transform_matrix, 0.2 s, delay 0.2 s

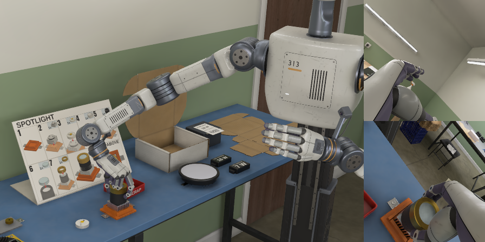R 334 -549 77, 1 0 -100, -11 99 0, 51, tips 16 13 125, 24 80 126, 6 79 126, -10 43 56, -22 42 51. L 598 42 522, 22 -97 10, -89 -24 -39, 96, tips 15 12 123, 21 -106 124, 4 -106 125, -13 -107 122, -28 -104 102. Base. Camera 1896 445 1043, -84 -41 -35, -45 89 4
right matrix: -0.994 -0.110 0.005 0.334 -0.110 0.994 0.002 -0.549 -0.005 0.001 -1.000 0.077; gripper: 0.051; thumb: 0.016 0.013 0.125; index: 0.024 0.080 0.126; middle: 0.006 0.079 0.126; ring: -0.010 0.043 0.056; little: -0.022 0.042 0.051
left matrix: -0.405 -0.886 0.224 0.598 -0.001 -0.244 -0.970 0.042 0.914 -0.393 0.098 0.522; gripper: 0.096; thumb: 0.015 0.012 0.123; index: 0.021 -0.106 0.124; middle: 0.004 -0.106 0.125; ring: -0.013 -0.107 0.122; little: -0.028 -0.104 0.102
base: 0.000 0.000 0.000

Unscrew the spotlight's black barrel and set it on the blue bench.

right matrix: -0.971 -0.239 0.005 0.333 -0.239 0.971 0.002 -0.549 -0.005 0.001 -1.000 0.076; gripper: 0.075; thumb: 0.014 0.000 0.124; index: 0.023 0.093 0.126; middle: 0.006 0.093 0.125; ring: -0.010 0.043 0.060; little: -0.022 0.042 0.054
left matrix: -0.406 -0.886 0.223 0.597 0.000 -0.244 -0.970 0.042 0.914 -0.394 0.099 0.523
